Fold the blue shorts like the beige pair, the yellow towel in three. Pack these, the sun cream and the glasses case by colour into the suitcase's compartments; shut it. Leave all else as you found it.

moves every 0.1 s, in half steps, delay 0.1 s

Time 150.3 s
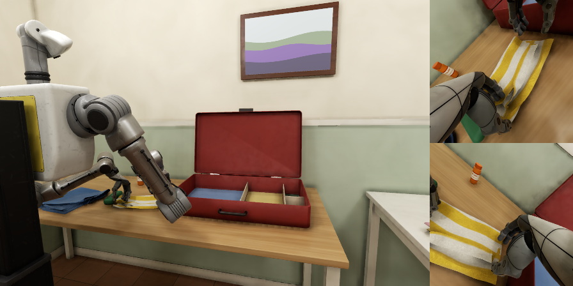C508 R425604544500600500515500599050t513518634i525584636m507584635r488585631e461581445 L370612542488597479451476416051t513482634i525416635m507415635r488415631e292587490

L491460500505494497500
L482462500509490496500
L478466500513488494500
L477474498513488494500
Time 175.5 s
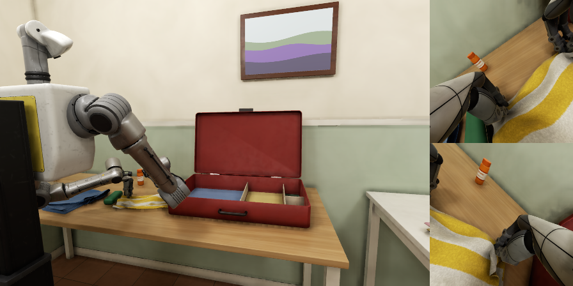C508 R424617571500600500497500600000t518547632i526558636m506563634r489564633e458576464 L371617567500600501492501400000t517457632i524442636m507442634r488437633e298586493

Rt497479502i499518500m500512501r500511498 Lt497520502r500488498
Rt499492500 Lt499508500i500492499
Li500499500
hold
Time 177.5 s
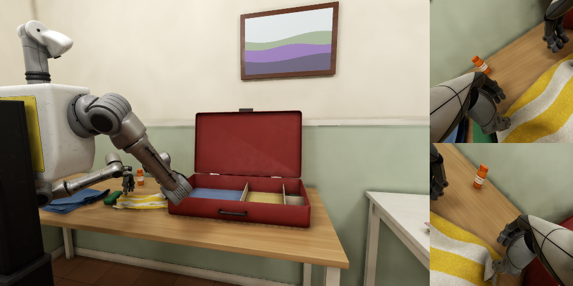C508 R424610572500600501497499600039t514523634i525578636m506579636r489579631e460573466 L371610568500600500493500400040t514477634i525422635m506422636r488420631e299585495

R503472470500506500500 L492472479500508500500
R502476463500508500500 L491476473500508500500
R502480459498508501500 L491480469500510500500
R501484457498508501500 L491484469500510500500
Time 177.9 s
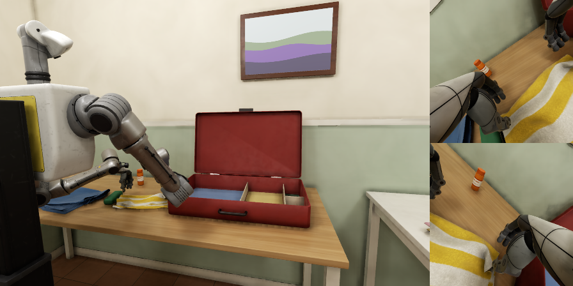C508 R424605566500600501501499600039t514523634i525578636m506579636r489579631e462574463 L370605565501600501488501401040t514477634i525422635m506422636r488420631e296585495

R501490462498506501500 L491488473498508501500
R501492466499506498500 L492492475498506501500
R501494479499504498500 L495494485
R500496491 L498496492500502500500
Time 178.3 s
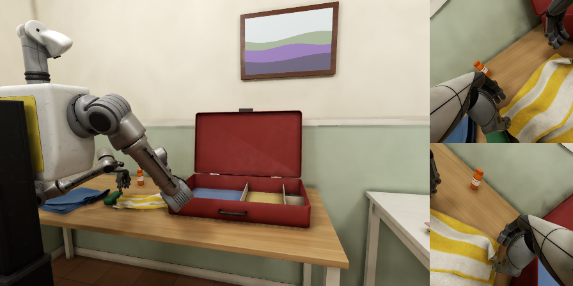C508 R425602558500600500507500600039t514523634i525578636m506579636r489579631e462577457 L368602559500600500482500402040t514477634i525422635m506422636r488420631e293586493

L499498498
R499500498
hold
hold
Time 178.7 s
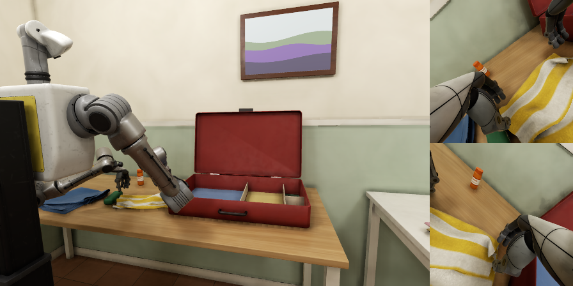C508 R425602557500600500507500600039t514523634i525578636m506579636r489579631e462577457 L368602558500600500481500402040t514477634i525422635m506422636r488420631e292586492

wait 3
R493504495500496500500t500502500i500498500m500499500r500498500 L504504491500496500500t500498500i500502500m500502499r500502500
R488512490500490500500t500506499i500496499m500498499 L511512481500492500500t500495500m500503499
R485520487502486499500t500502500i500498500m500499500 L515520472500488500500t500499500i500501500m500501499r500501500
R485526487503486501500m500499500 L516526470503488501500t500498500i500501500m500501500r500501500
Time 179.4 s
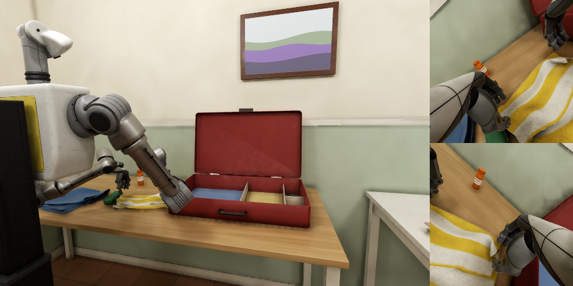C508 R423603557500600500504500600036t514525634i525576635m506578635r489578631e462577456 L369603557501600500483500401036t514476634i525423635m506423635r488422631e294587491

R485532487501488502500i500501500 L513534473503488501500t500501500m500499500
R487536491500490500500t500499500 L510536479500490500500e506508481
R491536496500494500500 L506538486
R496536497 L502536495i500499500
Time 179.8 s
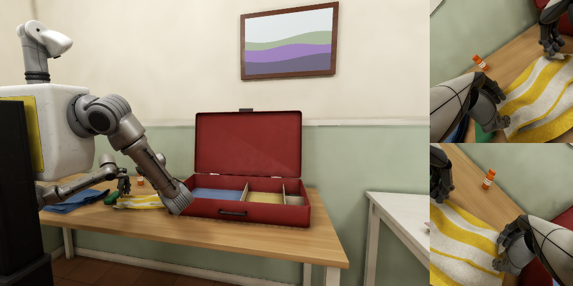C508 R421610555500600501495499600035t514525634i525576635m506577635r489577631e462578453 L372610552500600501492501400035t514475634i525424635m506423635r489423631e297589485

R499532498 L499532498
R499526498 L497526499
R499514498 L499514498
Lr500501500
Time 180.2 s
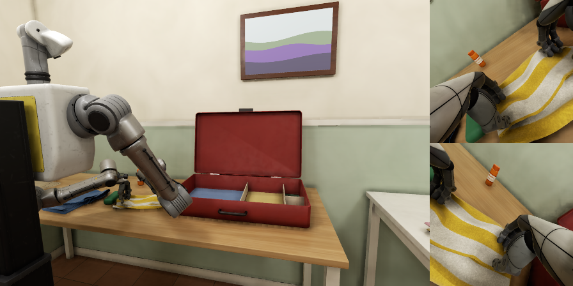C508 R420617555500600500494500600035t514525634i525576635m506577635r489577631e461580451 L372617551500600500492500400036t514475634i525423635m506423635r489423631e296590483

Lt500496500i500502500m500501500r500504500
Lt500491499i499505500m500502500r500504500
Lt501489498i499506499m500503500r500504500
Lt500493499m500503500r500503500
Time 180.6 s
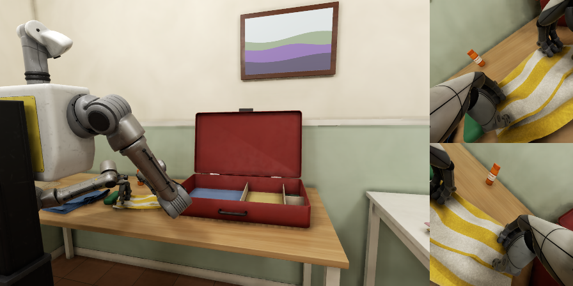C508 R420618555500600500494500600035t514525634i525576635m506577635r489577631e461580451 L372617551500600501492501400031t515471634i525425635m506424635r489426631e296590483

Lt499499500i500502500r500504500
R500496500 Lt499502501
Lt499503501i501500501m500501500r500503500
hold
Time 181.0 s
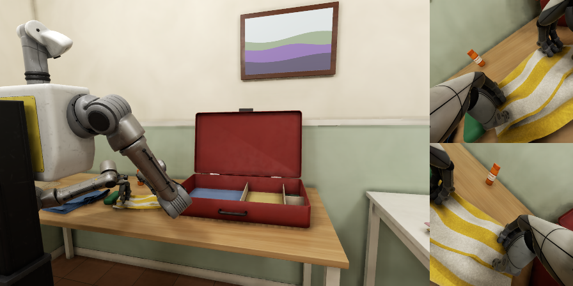C508 R420617555500600500494499600035t514525634i525576635m506577635r489577631e461580451 L372617551500600500492500400022t516466633i524429635m506427635r489430631e296590483

Lm500501500r500502500
Lm500501500
Lt500501500
R499500498 L499500498r500501500
R499502498 L499504498
R499504498 L499506498
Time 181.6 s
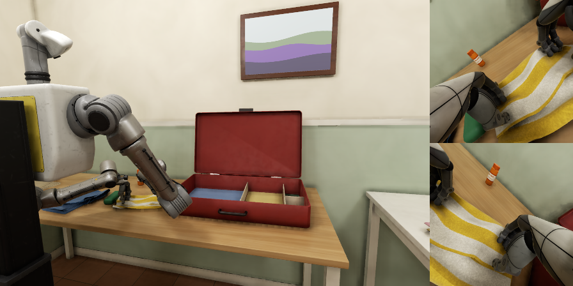C508 R421618555500600500494499600035t514525634i525576635m506577635r489577631e461580451 L372618551500600500492500400024t515469634i525429635m506428635r489433631e296590483

L499504498
L499504498
R499500498 L499504498
R499502498 L497504499
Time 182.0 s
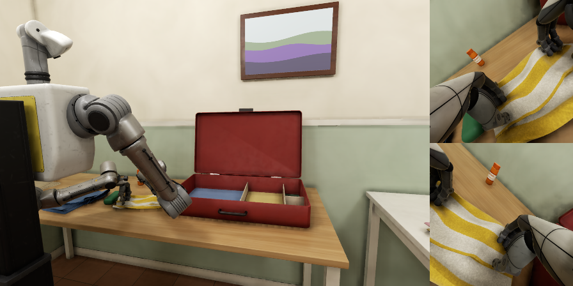C508 R421618555500600500494499600035t514525634i525576635m506577635r489577631e461580451 L372619551500600501492501400024t515469634i525429635m506429634r489434631e296590483

hold
R497502499
R497502499 L499504498m500499501
R499502498
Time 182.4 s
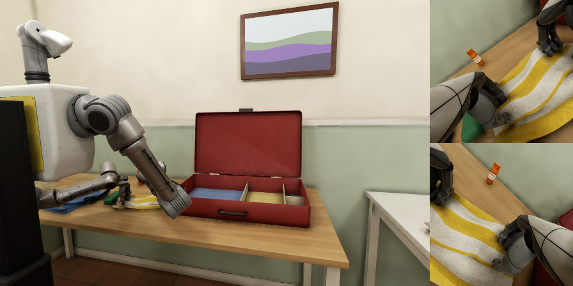C508 R420619555500600501494499600035t514525634i525576635m506577635r489577631e461580451 L372619551500600501492501400023t515469634i525429635m506429634r489434631e295590482

R499502498
Lt500501501
hold
R500500500
Lm500499501r500501500
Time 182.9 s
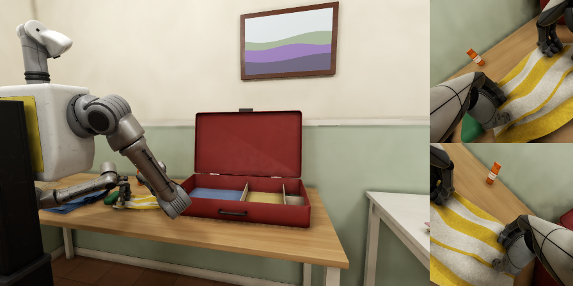C508 R420619555500600501494499600035t514525634i525576635m506577635r489577631e460580451 L372619551500600501492501400023t515469634i525429635m506430634r489434631e296590482

Lt500499500
R499500498 Li500501500m500500501
hold
R499502498
Rt500500501 Lr500501500
R499502498m501500500
hold
R499504498
Rt500499500
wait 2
Rm499500500
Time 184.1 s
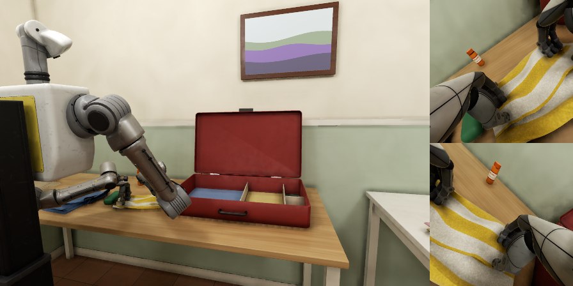C508 R420620555500600500494500600035t514525634i525576635m507577635r489577631e460580451 L372619551500600501492501400021t515468634i525430635m506431635r489436631e296590482

L499500498
L499494498
L499486498i500501500
Rt500499499 L500480500
L500482500t500499500
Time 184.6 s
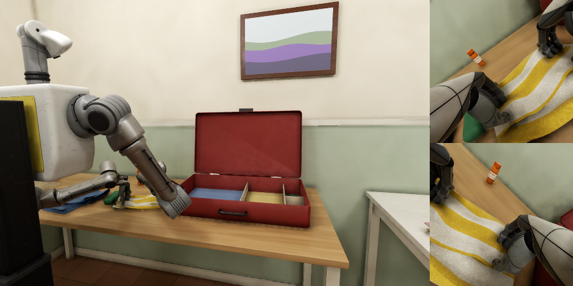C508 R420620555500600500494500600035t514525634i525576635m506576635r489577631e460580451 L372618551500600501492501400021t515468634i525431635m506430635r489436631e296590483

Ri500501501 L499490498t500502500i500497500m500498500r500492500
Rt500498500 Lt499506500i500494500m500494500r500489500
Rt500503500i500499500m500499500r500496500 Lt499507500i500493500m500494500r500489500
Rt500508499i500496499m500498499r500494500
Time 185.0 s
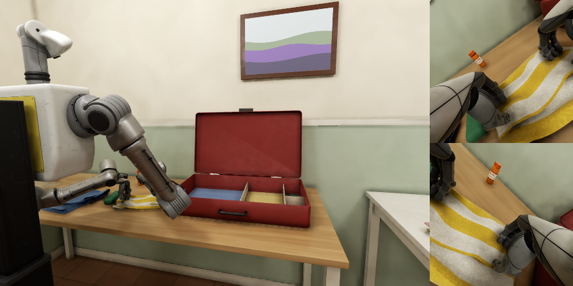C508 R420620555500600501494499600036t514524633i525576636m506576635r489577631e460580451 L372616551500600501492501400029t515472634i525427635m506426635r489427631e296590483

Rt501510499i500495499m500497500 Lm500498500
R499498498t500509499m500497500
Rt500506499i499497499r500498500
Rt500505499i500496499m500497499r500497500
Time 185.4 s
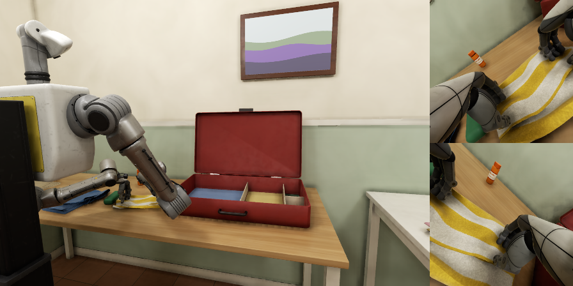C508 R420620555500600501494499600023t516533633i525572635m506573635r489571631e460580451 L372616551500600500492500400035t514475634i525423635m506423635r489423631e296590483

Rt500504500m500497500
Rt499503500r500498500
Rt499499501i500500501r500498500 Lt500501500i500499500m500499500r500499500
Rt499498501i500500501m500499500r500497500 Lt500502500r500498500
Rt499497501 L499500498i500499500m500499500
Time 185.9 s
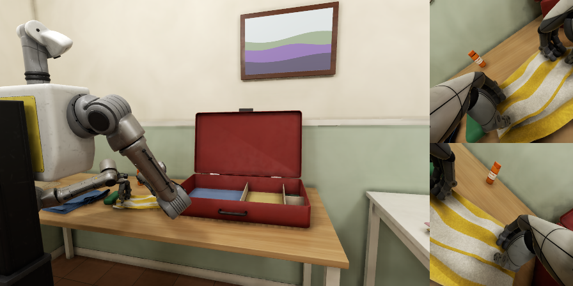C508 R420620555500600501494499600017t516536633i525569634m506570635r489568631e460580451 L372616551500600500492501400036t514475634i525423635m506423635r489423631e296590483

Rm500499500r500498500 L499502498m500499500
Rm500499500r500498500
Rt499498500 L499502498
L499502498
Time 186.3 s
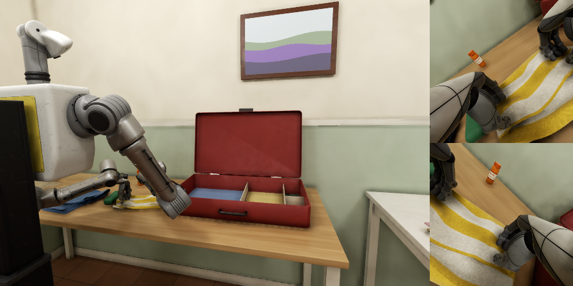C508 R420620555500600501494499600018t516534634i525569635m506569635r489565631e460580451 L372616551500600500492501400038t514476634i525422635m506422635r489421631e296590483

L499504498
hold
L499502498
hold
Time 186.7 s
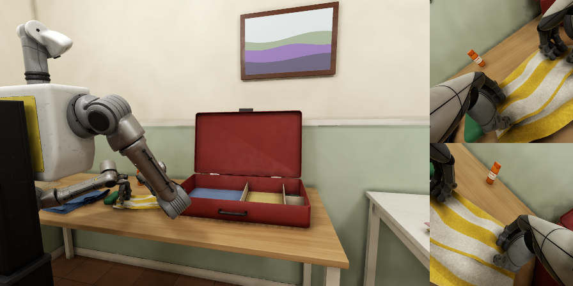C508 R420620555500600500494499600019t516533633i525569635m506569635r489564631e460580451 L372617551500600500492500400038t514477634i525422635m506422635r489421631e296590483

Rt500499501
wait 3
Rr500499500 L500500500
L500502500
L499504498
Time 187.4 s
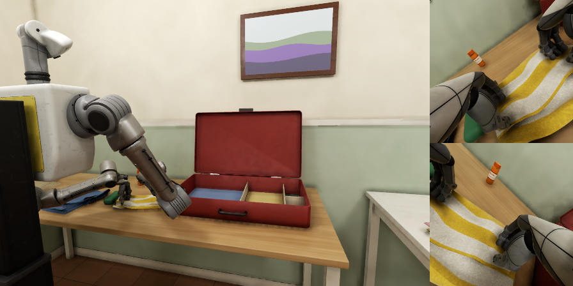C508 R420619555500600500494500600019t516533634i525569635m506569635r489564631e460580451 L372617551500600500492500400038t514477634i525422635m506422635r489421631e296590483

L499504498
L499504498
L499504498
L499504498
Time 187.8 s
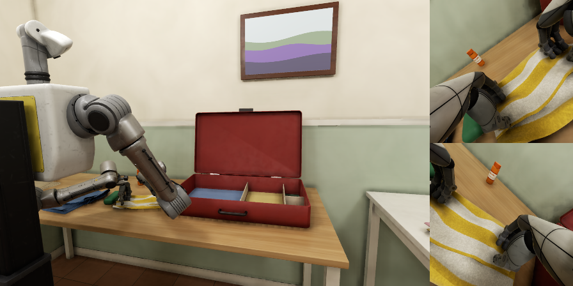C508 R420619555500600500494500600019t516533634i525569635m506569635r489563631e460580451 L372618551500600500492500400038t514477634i525422635m506422635r489421631e296590482

L499504498
L499506498
hold
Li500499500
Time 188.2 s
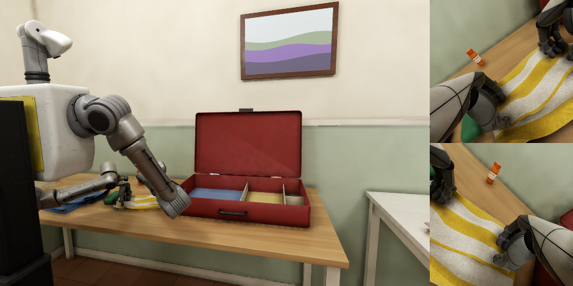C508 R420619555500600500494500600019t516533634i525569635m506569635r489563631e460580451 L372619551500600501492501400038t514477634i525422635m506422635r489421631e296590482

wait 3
Rt500501499i500499500m500499500 Lt500498500i500500501m500501500r500501500
Rt501512496i499493498m500496499 Lt501495500i500504500m500504500r500504500
R500502500t502524491i498486496m500492498 L499506498i500505500
Rt504532485i498482493m500490496 Lt501495500i500506500m500504500r500504500
R499502498t502524489i499486495m500492497r500499500 L499504498t501495500i500505500m500504500r500504500
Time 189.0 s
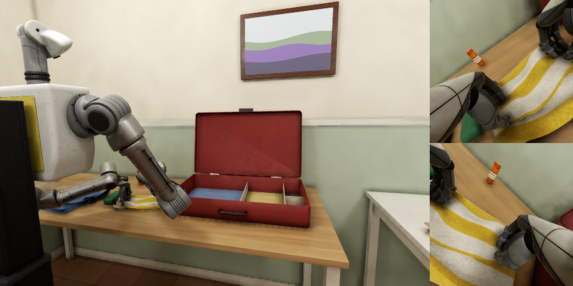C508 R420620555500600500494500600002t518545630i524562633m506565634r489563631e460580451 L372619551500600501492501400033t515473634i525424635m506425635r489424631e296590482

Rt501518491m500494498r500498500 Li500506500m500504500r500504500
Rt501517491i498487494 Lt501496500i500506500m500504501r500504500
R499502498t501519490i497485494m500493498r500497500 Lt501496500i500506500m500504501r500504500
Rt501519490m500492497r500497500 Lt501496500i500507499m500505500r500504500
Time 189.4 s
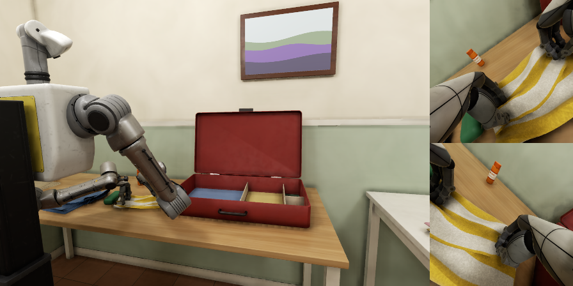C508 R420620555500600501494499600000t519552628i525560633m506561633r489562631e460580451 L372619552500600501492501400024t515469634i525429636m506429635r489429631e296590482

R499504498t501520490i497484494 Lt501496500i500508499m500506500r500504500
R499504498t501520489m499492497r500498500 Lt501496500i500507500m500506500r500504500
Rt502521489i498483493m499492497 Lt501495500i500506500m500505500r500504500
Rt502521489m499491497 Lt501495500i499507500m500506500r500504500
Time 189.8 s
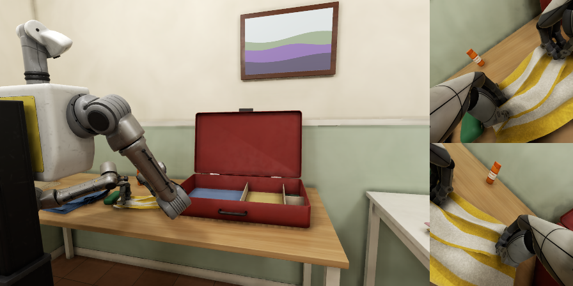C508 R420620555500600501494499600000t519551629i523560634m506560633r489559631e460580451 L372619552500600501492501400012t516464634i525435636m506436636r489434631e296590482

Rt502521489r500499500 Lt501495500i499508499m500506500r500504500
R499502498t502522488i497483492r500498500 L498504496t501495500i499508499m500506500r500504500
Rt502523488m500491497 Lt501494500i500505499m500506500r500504500
R501504497t502523488 Lt501495499i500502499m500507499r500504500
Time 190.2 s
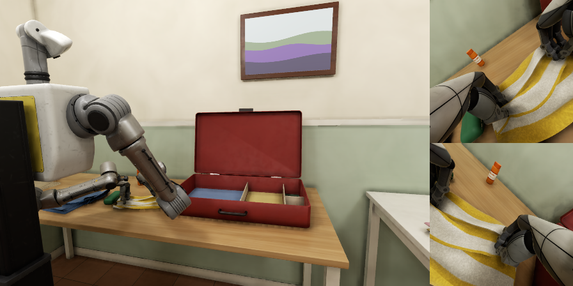C508 R420620555500600501494499600000t519551630i526558634m505559634r489557631e460580451 L372619552501600501492501400003t517461635i525441636m506441636r489440631e296590482

R501504497t502522488i493485493m500490496r500499500 Lt501491497i499507498m500504498r500506500
Rt502522488r500499500 Lt503476491i497516495m499508496r500507500
R501504497t502522488i494483492 Lt505463482i495523490m499512493
Rt502522488i497480491r500499500 Lt506459479i493525488m499513493
